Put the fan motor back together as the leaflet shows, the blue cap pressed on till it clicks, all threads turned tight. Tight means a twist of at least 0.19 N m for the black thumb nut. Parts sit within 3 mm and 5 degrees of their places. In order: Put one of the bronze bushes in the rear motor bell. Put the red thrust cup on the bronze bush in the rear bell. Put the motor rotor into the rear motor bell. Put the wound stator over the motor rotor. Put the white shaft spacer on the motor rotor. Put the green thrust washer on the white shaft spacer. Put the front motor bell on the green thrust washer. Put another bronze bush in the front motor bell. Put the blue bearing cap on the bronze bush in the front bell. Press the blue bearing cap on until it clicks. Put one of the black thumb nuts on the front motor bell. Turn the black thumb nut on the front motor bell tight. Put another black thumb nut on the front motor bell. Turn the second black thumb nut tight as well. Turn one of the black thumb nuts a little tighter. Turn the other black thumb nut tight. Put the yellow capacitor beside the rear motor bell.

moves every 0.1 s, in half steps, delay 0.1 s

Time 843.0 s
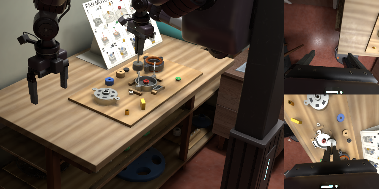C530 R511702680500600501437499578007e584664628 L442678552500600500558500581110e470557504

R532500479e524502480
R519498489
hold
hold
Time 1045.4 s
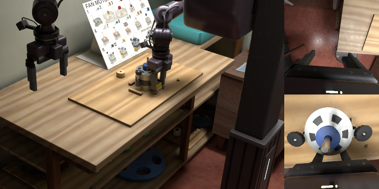C530 R530730665500600500561500579048e591621687 L442667552500600500558500581110e470546504

R509476496
R520464487
R535458476
R551460462
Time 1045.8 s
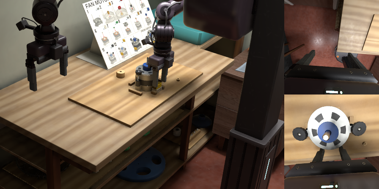C530 R532725664500600500561500579048e593619689 L442667552500600500558500581110e470546504

R561464455
R559468456e529484507
R549474463
R534484474
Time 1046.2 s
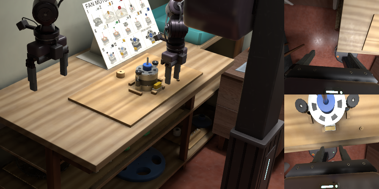C530 R544717655500600500561500579048e602615691 L443667552500600500558500581110e470546504

R521490484
R510494493
R505498498
hold
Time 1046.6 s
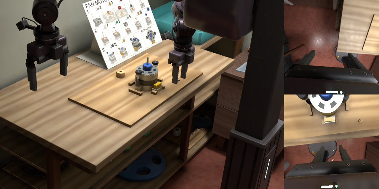C530 R548714651500600500561500579048e605614691 L442667552500600500558500581110e470546504

hold
hold
hold
hold
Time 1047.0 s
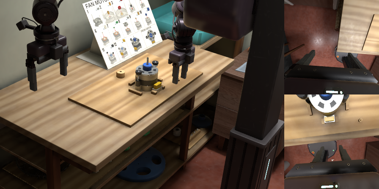C530 R549714651500600500561500579048e605614691 L442667552500600500558500581110e470546504

hold
hold
hold
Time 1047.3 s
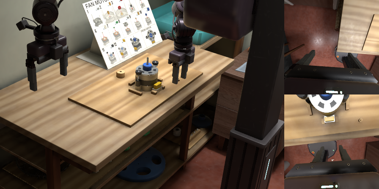C530 R549714651500600500561500579048e605614691 L442667552500600500558500581110e470546504

R502500499
done
